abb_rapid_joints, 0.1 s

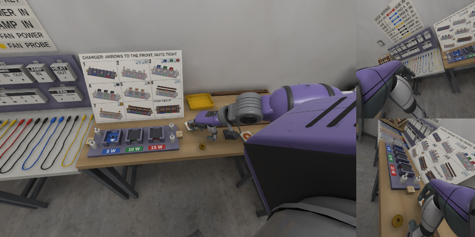R joints -24 81 20 132 49 -37 27, 364 -282 50, 1 3 -100, 92 40 2, 33, tips 16 13 109, 16 80 110, 6 43 74, -10 40 66. L joints 126 116 -46 138 112 -95 27, 240 360 377, 0 0 -100, -100 0 0, 96, tips 15 12 123, 21 -106 124, 4 -106 125, -13 -107 122. Torso joints 441. Base. Head -32 49. Camera 149 -41 502, 56 -35 -75, -53 -85 0
T_ROB_R: MoveAbsJ [-24.2,80.7,19.9,132.5,48.8,-36.8,27.4], vmax, fine, tool0;
T_ROB_R: g_MoveTo 33.5;
T_ROB_R: Set_thumb [15.7,13.3,109.4];
T_ROB_R: Set_index [15.5,80.1,110.2];
T_ROB_R: Set_middle [6.5,43.5,73.9];
T_ROB_R: Set_ring [-9.9,40.4,65.6];
T_ROB_L: MoveAbsJ [125.5,115.6,-45.8,137.7,112.4,-94.8,27.4], vmax, fine, tool0;
T_ROB_L: g_MoveTo 96.0;
T_ROB_L: Set_thumb [15.1,12.0,123.1];
T_ROB_L: Set_index [21.1,-105.7,124.2];
T_ROB_L: Set_middle [4.0,-106.2,125.3];
T_ROB_L: Set_ring [-12.5,-106.9,121.5];
Set_torso [440.7];
Set_base [0.0,0.0,0.0];
Set_head [-31.8,48.7];

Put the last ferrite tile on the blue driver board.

T_ROB_R: MoveAbsJ [-35.3,75.4,34.2,126.7,72.9,-35.9,-6.5], vmax, fine, tool0;
T_ROB_R: g_MoveTo 33.7;
T_ROB_R: Set_thumb [15.1,13.2,110.1];
T_ROB_R: Set_middle [6.5,43.5,74.0];
T_ROB_R: Set_ring [-9.9,40.4,65.7];
T_ROB_L: MoveAbsJ [125.5,115.6,-45.8,137.8,112.3,-94.8,27.5], vmax, fine, tool0;
Set_head [-31.6,48.6];
